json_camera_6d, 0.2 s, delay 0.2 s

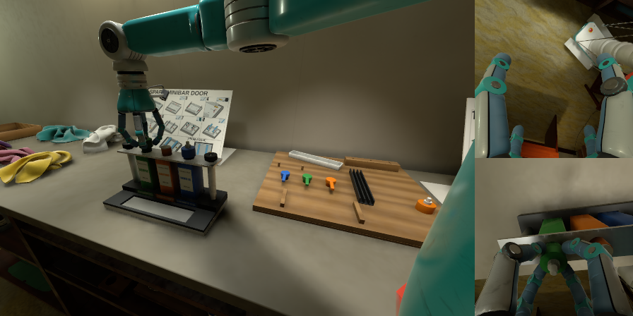R -235 -42 473, 0 92 39, 32 37 -87, 29, tips 0 -22 124, 23 0 124, 0 20 123, -20 0 124. L -403 -54 -152, 0 92 39, 70 -28 66, 126, tips 0 73 123, 73 0 123, 0 -73 123, -73 0 123. Base. Head -46 23. Camera 1110, 0 -92 -39
{"right": {"position": [-0.235, -0.042, 0.473], "rotation": [0.947, -0.124, 0.296, 0.321, 0.371, -0.871], "gripper": 0.029, "thumb": [0.000, -0.022, 0.124], "index": [0.023, 0.000, 0.124], "middle": [0.000, 0.020, 0.123], "ring": [-0.020, 0.000, 0.124]}, "left": {"position": [-0.403, -0.054, -0.152], "rotation": [-0.714, -0.273, 0.644, 0.700, -0.281, 0.657], "gripper": 0.126, "thumb": [0.000, 0.073, 0.123], "index": [0.073, 0.000, 0.123], "middle": [0.000, -0.073, 0.123], "ring": [-0.073, 0.000, 0.123]}, "base": [0.000, 0.000, 0.000], "head": [-0.797, 0.404]}

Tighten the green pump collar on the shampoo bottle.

{"right": {"position": [-0.235, -0.042, 0.473], "rotation": [0.821, 0.225, -0.525, -0.571, 0.321, -0.755], "gripper": 0.011, "thumb": [0.000, -0.006, 0.116], "index": [0.003, 0.000, 0.113], "middle": [0.000, 0.001, 0.113], "ring": [0.001, 0.000, 0.112]}, "left": {"position": [-0.403, -0.055, -0.152], "rotation": [-0.714, -0.273, 0.644, 0.700, -0.281, 0.657], "gripper": 0.126, "thumb": [0.000, 0.073, 0.123], "index": [0.073, 0.000, 0.123], "middle": [0.000, -0.073, 0.123], "ring": [-0.073, 0.000, 0.123]}, "base": [0.000, 0.000, 0.000], "head": [-0.794, 0.403]}
